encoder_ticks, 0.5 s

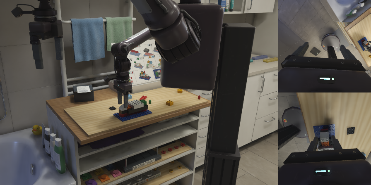R joints 78 66 -104 116 -69 -15 92, 369 -274 90, 0 0 -100, 73 -69 0, 46. L joints 150 32 -135 103 -75 45 147, 470 208 424, 0 0 -100, 0 -100 0, 110. Torso joints 847. Base. Camera 29 937 618, 19 -92 -35, -98 -21 1
2935,2795,867,3371,1258,1873,3091,46,3752,2415,517,3216,1197,2558,3717,110,847,0,0,2048

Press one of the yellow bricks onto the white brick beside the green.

2933,3048,872,3496,1260,1870,2931,46,3751,2415,516,3216,1198,2558,3717,110,847,0,0,2048
